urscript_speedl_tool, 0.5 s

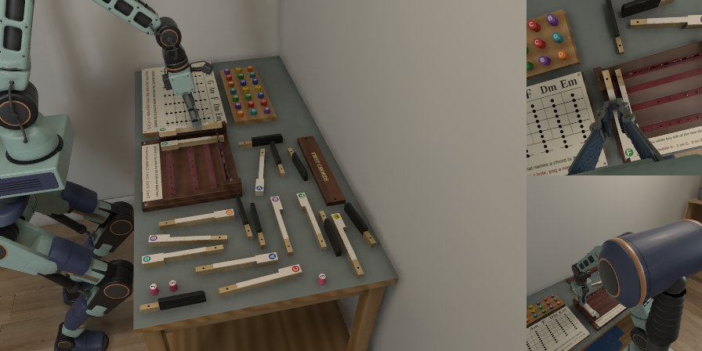R -212 752 1116, 15 99 3, 20 0 -98, 11. Base. Camera 839, -1 66 75, 100 1 0

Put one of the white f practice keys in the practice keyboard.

speedl(in_tool([-0.004, -0.001, 0.024, 0.00, 0.00, 0.00]), a=5)
rq_move(255)
set_base([0.000, 0.000, 0.000])
